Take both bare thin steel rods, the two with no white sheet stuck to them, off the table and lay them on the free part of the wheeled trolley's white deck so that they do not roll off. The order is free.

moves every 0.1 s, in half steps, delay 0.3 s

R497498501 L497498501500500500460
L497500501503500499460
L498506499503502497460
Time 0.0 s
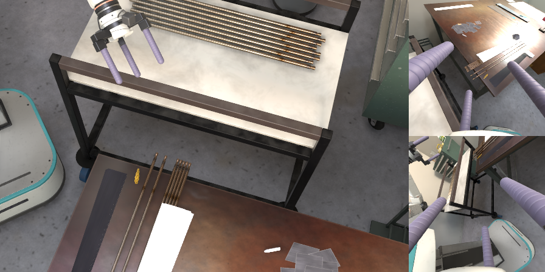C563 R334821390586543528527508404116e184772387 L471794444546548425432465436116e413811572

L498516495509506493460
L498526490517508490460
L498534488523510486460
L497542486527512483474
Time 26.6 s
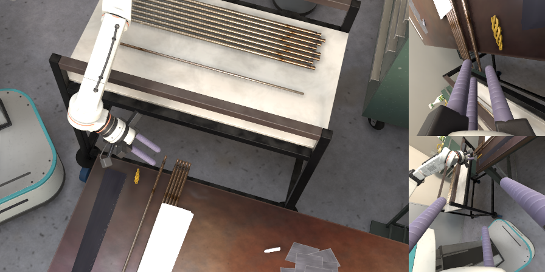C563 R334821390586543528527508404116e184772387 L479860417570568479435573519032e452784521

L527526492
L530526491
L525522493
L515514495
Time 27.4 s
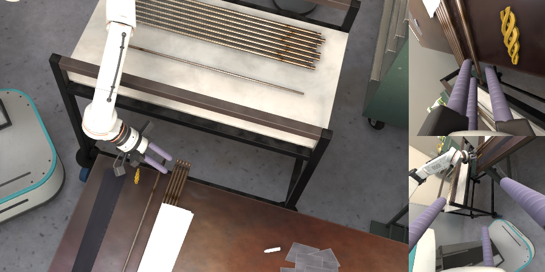C563 R334821390586543528527508404116e184772387 L487869414570568479435573520032e452787518

hold
L497498501500500500500
hold
hold
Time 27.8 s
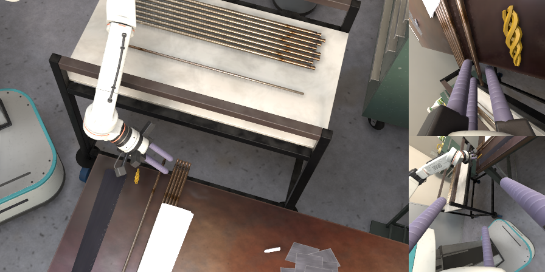C563 R334821390586543528527508404116e184772387 L488869414570568479435573520031e452787517

hold
L499498502
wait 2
L499490508
L499480517503500499500
L503466534505498498500
L504456552507498499500
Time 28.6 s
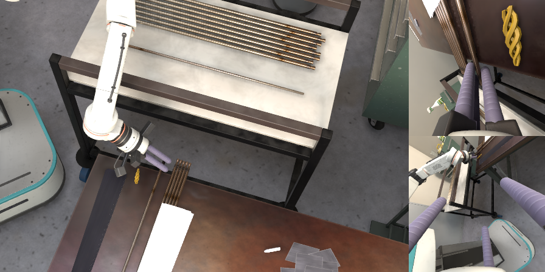C563 R334821390586543528527508404116e184772387 L488869414570568479435573520016e452787518

L507450572508498497500
L507448587508498497500
L508448594508496497500
L510450595508494497500
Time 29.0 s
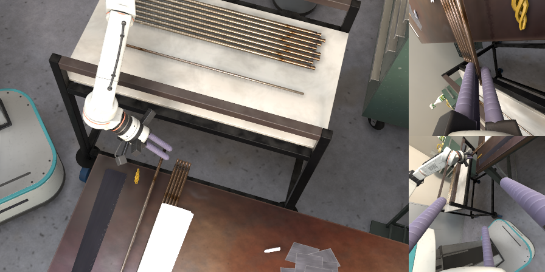C563 R334821390586543528527508404116e184772387 L489860425571568483436573523016e450782528

L510452595508494497500
L509456597507496499500
L508464599505496498500
L510476602503494497500e446474577
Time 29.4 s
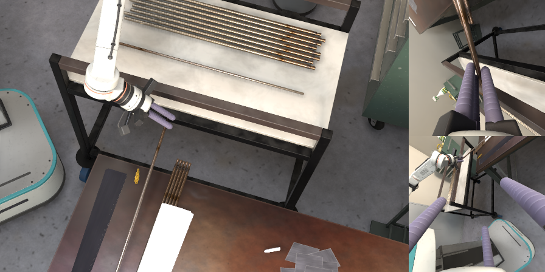C563 R334821391586543528527508404116e184772387 L490851444572568488436573526016e445778543

L510488602
L508498594500496500500
L507512577497496501500
L505522556497496501500
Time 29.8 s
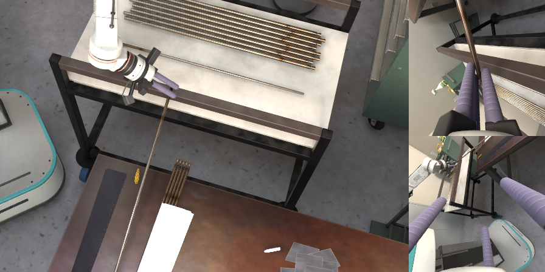C563 R334821391586543528527508404116e184772387 L493844466573567492437572527016e434773562

L502528531496496498500
L498528514498496499500
L498518506499498502500
L498508504
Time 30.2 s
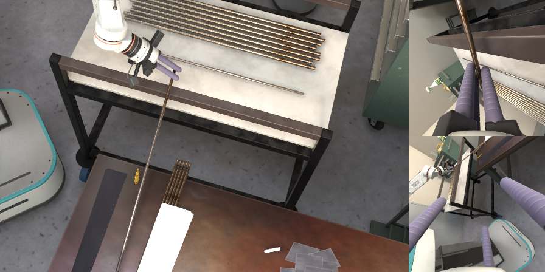C563 R334821391586543528527508404116e184771387 L494848481573568491435572524016e422770574

hold
L499498502
L499498502501500498500
hold
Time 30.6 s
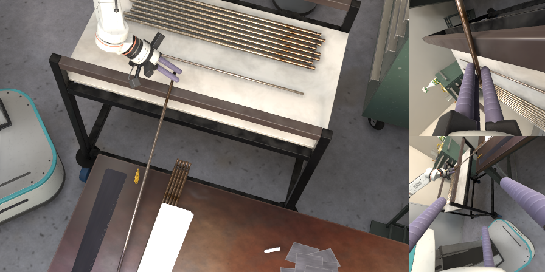C563 R334821390586543528527508404116e184771387 L494852482572568491435572523016e421771574

hold
L497498501500500500516
hold
hold
hold
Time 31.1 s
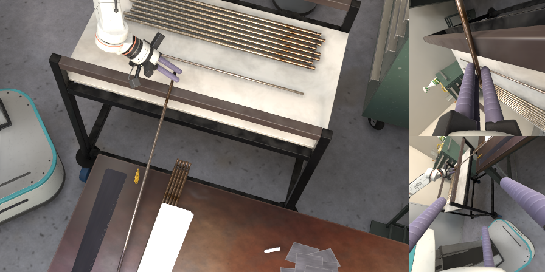C563 R334821391586543528527508404116e184771387 L494852482573568491435573523016e421771574

hold
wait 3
L493490501
L485482500499502502500
L475470492496504505500
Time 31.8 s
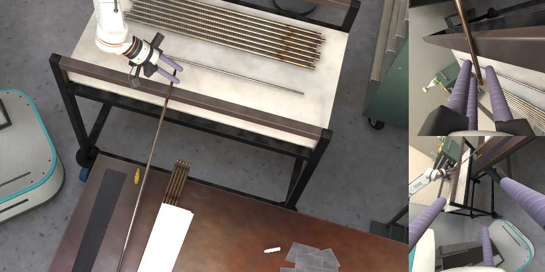C563 R334821391586543528527508404116e184771387 L494852482573568491435573523032e421771574

L468460478494508508490
L469460459490514513500
L474470444488520519500
L480486433485522520500e510504491
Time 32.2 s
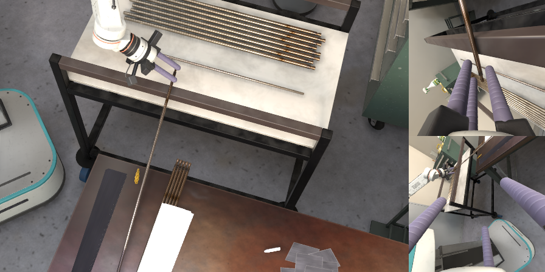C563 R334821391586543528527508404116e184771387 L491849481571569489434572523032e419770576

L484502428484524522500e520508484
L486508425484524524500e526512478
L486506425484524524500e530508474
L483506426484524522500
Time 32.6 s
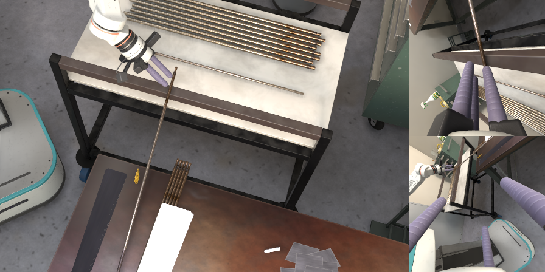C563 R334821391586543528527508404116e184772387 L486843469560576473429565526022e419771577

L483504426484524522500
L483504426484524524500
L483504426482524523500
L483504428482524523500
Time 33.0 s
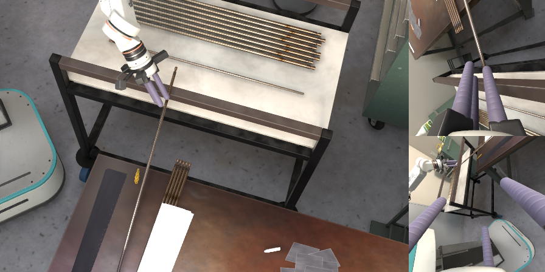C563 R334821390586543528527508404116e184772387 L483845452540580455424556532022e425773571

L483506428484524524500
L481508425484524522500
L481508421484524522500
L484510424485520520500
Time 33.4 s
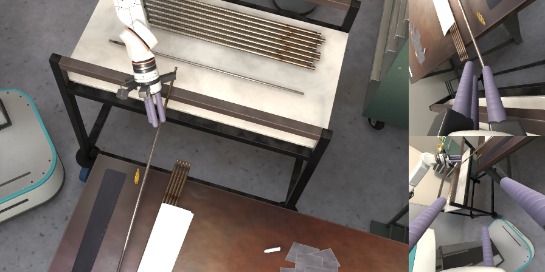C563 R334821391586543528527508404116e184772387 L480847435516578440421547540022e433776562

L485512433488516514500
L488508452492512510500
L491504470495506507500
L495500487
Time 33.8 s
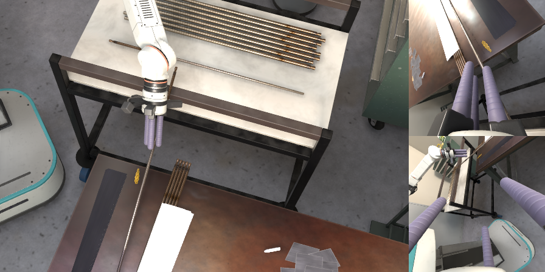C563 R334821390586543528527508404116e184772387 L477849418492572431422539549022e442778549

hold
L497498501500500500500
hold
hold
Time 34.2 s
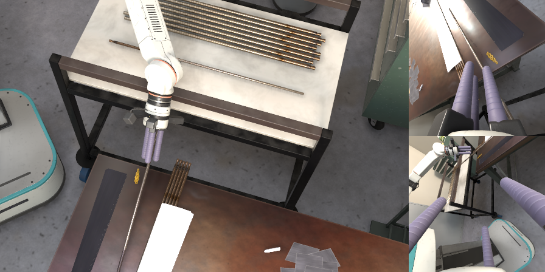C563 R334821390586543528527508404116e184772387 L475851410484568428423537552022e446778541

L496502500
L494508498
L494518493
L494524489
L495524487
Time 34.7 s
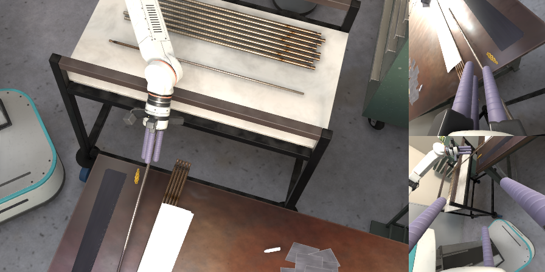C563 R334821390586543528527508404116e184772387 L475851410484568429423537552022e446778541

L495520487
L494514493
L496508498
hold
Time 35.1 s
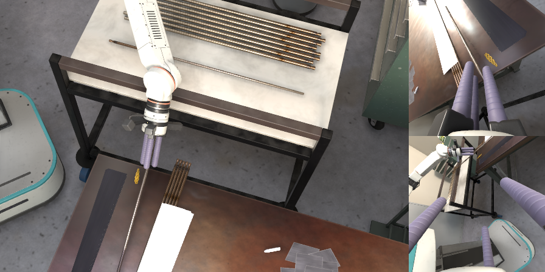C563 R334821390586543528527508404116e184772387 L474856407484568429423537552022e448778538

hold
L498496499500500500478
hold
hold
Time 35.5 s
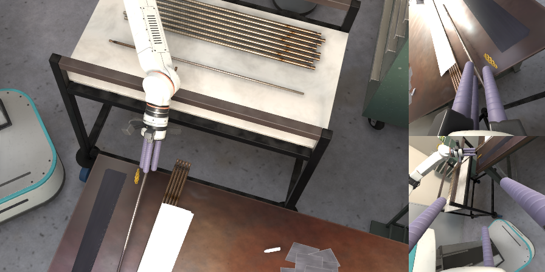C563 R334821391586543528527508404116e184772387 L474859406484568428423537552022e448779536

L499498502
hold
hold
L499496502
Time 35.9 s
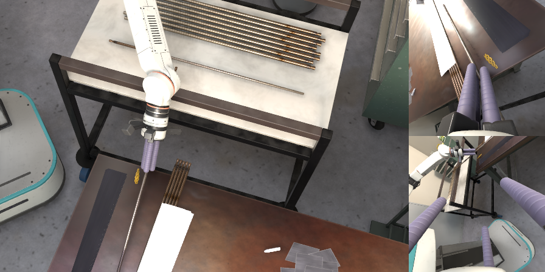C563 R334821390586543528527508404116e184772387 L474859406484568429423537552011e448779536

L499486502497500501500
L497470501496500500500
L497452501493500501500
L497442501490500502500
L497448501491500501500
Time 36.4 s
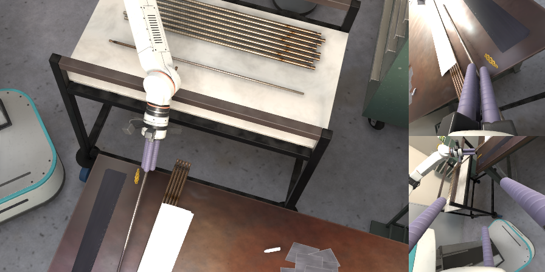C563 R334821390586543528527508404116e184772387 L474858406484567428423537552011e448779536

L497462501494500500500
L497480501497500501500
hold
hold
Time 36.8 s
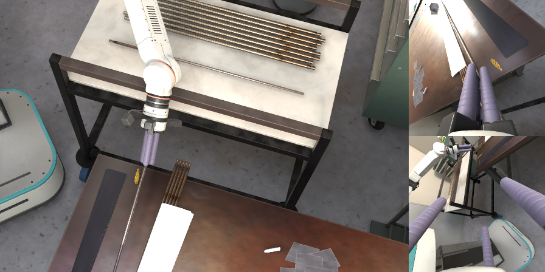C563 R334821391586543528527508404116e184772387 L474847406484563424422539549011e446778541

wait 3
L497496501
L496496500
hold
hold
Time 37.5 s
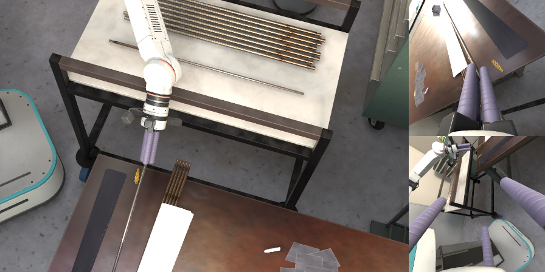C563 R334821391586543528527508404116e184772387 L474846406483563424422539549011e446778541

hold
L502494510498496499500
L507492520498490499500
L513490540497482501500
L521488559497476501500
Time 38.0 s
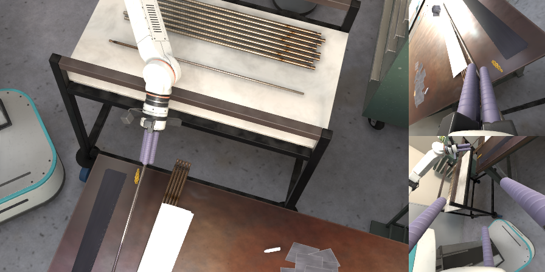C563 R334821391586543528527508404116e184772387 L473846406483563424422539549011e446778541

L526490572497470501500
L530490580498466499500e458490569
L531490582498464499500e456484564
L531492582498464499500e453480556
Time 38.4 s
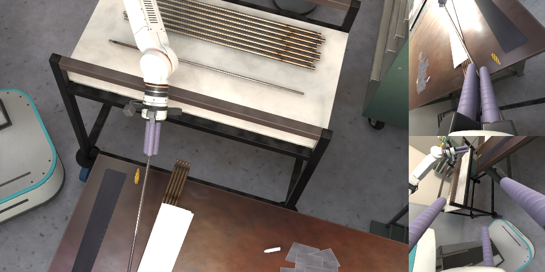C563 R334821390586543528527508404116e184772387 L477845414493561421416539538011e442778550

L531494580500466500500e459474546
L530494580500466500500
L527494574500468500500
L523496568500472500500
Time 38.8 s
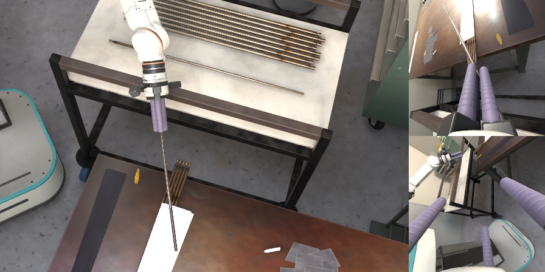C563 R334821391586543528527508404116e184772387 L485844434518560422409540510011e429773567

L524496566500472500500
L525496569499470502500
L526496572500470500500
L530498578500468500500
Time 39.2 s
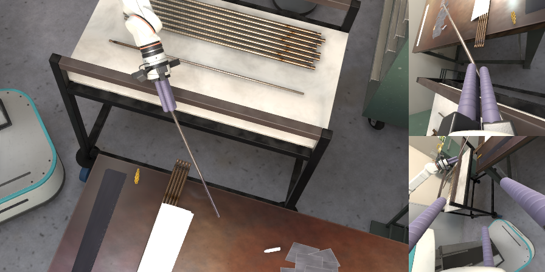C563 R334821391586543528527508404116e184771387 L491844449533560427409540491011e422769573

L533498587500466500500
L535498593500464500500
L534498595500464500500
L533500592501464498500
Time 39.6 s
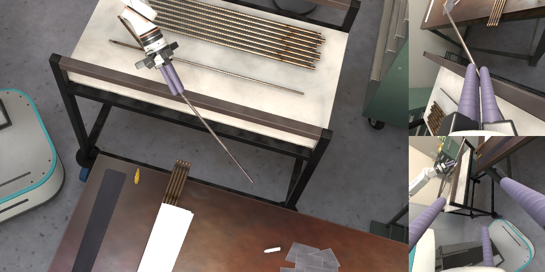C563 R334821391586543528527508404116e184771387 L497844465549560437413540470011e413772581

L531502591501464498500
L528516583500464500500
L525534575500466500500
L519558558501470498500
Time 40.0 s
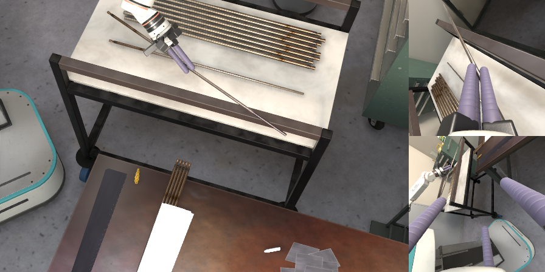C563 R334821391586543528527508404116e184771387 L505845486564561453425540448011e402779587

L513578540500476500500
L507590525500484500500
L503596514500492500500
L498590506
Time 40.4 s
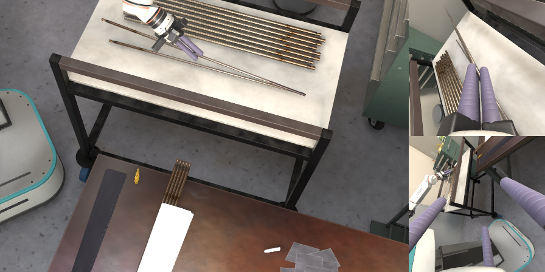C563 R334821391586543528527508404116e184771387 L511855503575560473442540429011e397794587

L495576502
L496556500
L496536500
L497520501
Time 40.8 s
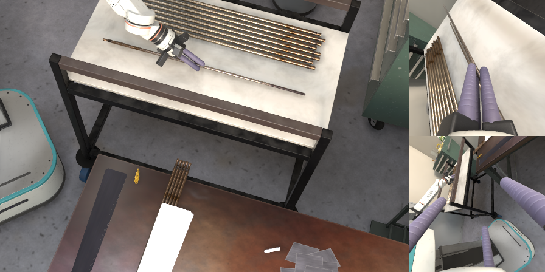C563 R334821391586543528527508404116e184771387 L513876506577560477446540425011e396807584

L497508501
hold
hold
L497498501500498500510
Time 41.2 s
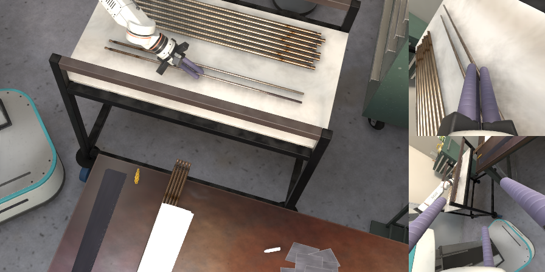C563 R334821391586543528527508404116e184771387 L513884506576560477446540426011e396810582

L497498501500498500508
L497498501500500500500
hold
hold
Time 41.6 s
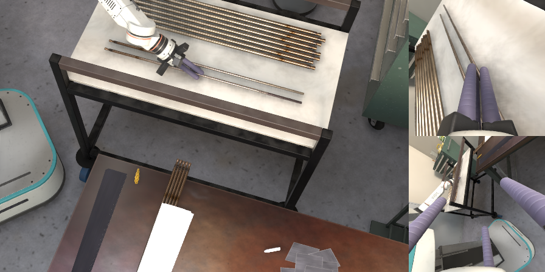C563 R334821391586543528527508404116e184771387 L512885505577560477447540425013e396811582

hold
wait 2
L496492505
L491478505
L484456506
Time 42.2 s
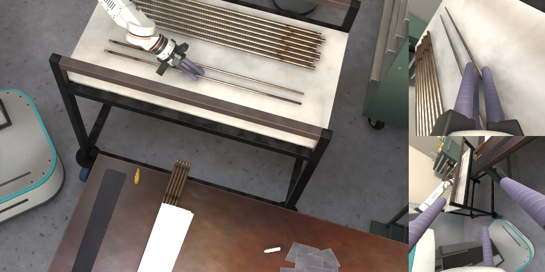C563 R334821390586543528527508404116e184771387 L512884505577560477446540425018e396811582

L474436511500500500540
L465422516500500500540
L461416521500500500540
L459416526501500498540
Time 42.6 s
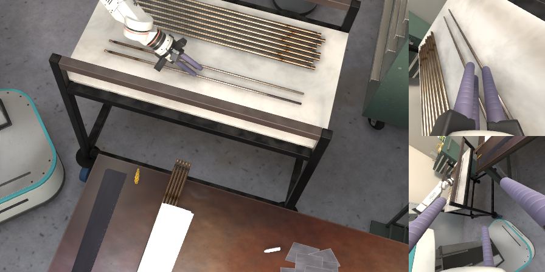C563 R334821391586543528527508404116e184771387 L510878507576560477446540425019e395807584

L458420528501500498540
L461426527500500500540e464420524
L467436523e478408517
L476456516e486430507
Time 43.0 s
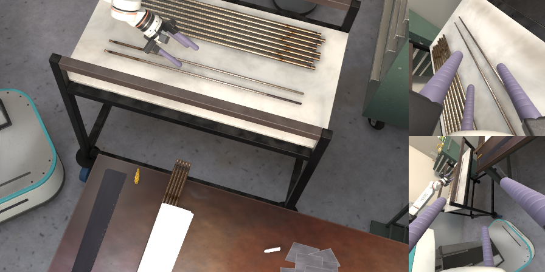C563 R334821391586543528527508404116e184771387 L501860511577560478447540425090e387795591

L487472510e491456505
L494486504e495480502
hold
hold
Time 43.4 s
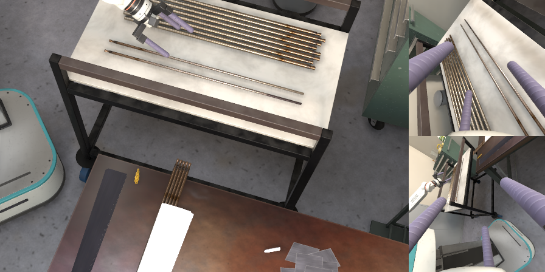C563 R334821390586543528527508404116e184772387 L495848516576561478447540426116e381778595

hold
hold
hold
L499500502
hold
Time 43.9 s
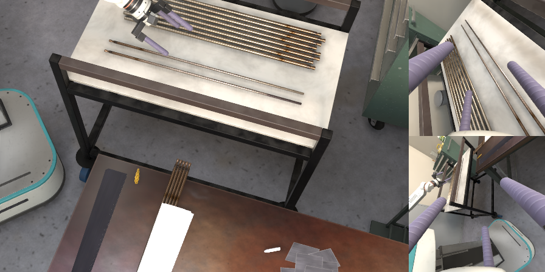C563 R334821391586543528527508404116e184772387 L495847516576560478447540426116e380775595

L499500502
hold
hold
hold
hold
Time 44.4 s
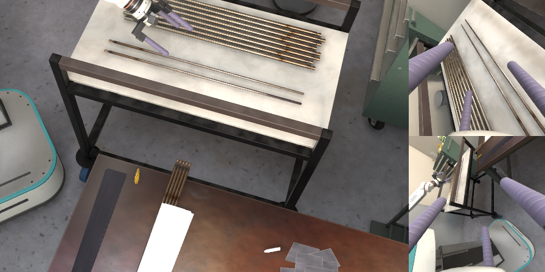C563 R334821391586543528527508404116e184772387 L495847516576560478447540426116e380775595

hold
hold
hold
hold
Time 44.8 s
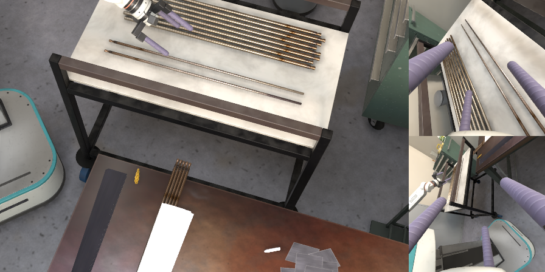C563 R334821391586543528527508404116e184772387 L495847516576560478447540426116e380776595

hold
hold
hold
hold
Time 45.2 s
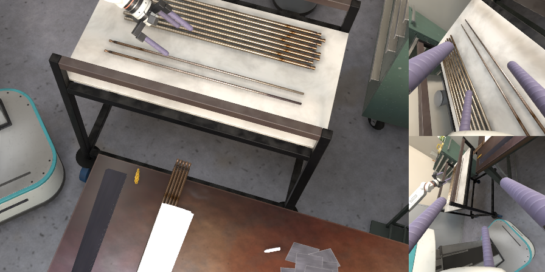C563 R334821391586543528527508404116e184772387 L495847516576560478447540426116e380776595

done
